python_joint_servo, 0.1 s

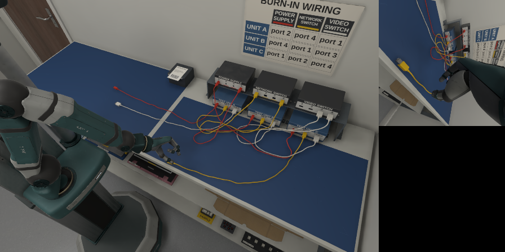R joints -46 11 140 -20 -51, 394 324 974, 59 -6 -81, 10 99 0, 17, tips 15 24 125, 15 69 125, 7 43 74. Torso joints 632. Base. Camera 775 -38 1819, -38 49 -78, 86 50 -10
arm.servo_j([-0.805, 0.192, 2.436, -0.358, -0.884])
arm.gripper.move(0.017)
arm.move_thumb(0.015, 0.024, 0.125)
arm.move_index(0.015, 0.069, 0.125)
arm.move_middle(0.007, 0.043, 0.074)
torso.move(0.632)
base.move(0.000, 0.000, 0.000)

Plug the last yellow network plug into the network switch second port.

arm.servo_j([-0.806, 0.189, 2.438, -0.356, -0.882])
base.move(-0.002, 0.000, 0.000)
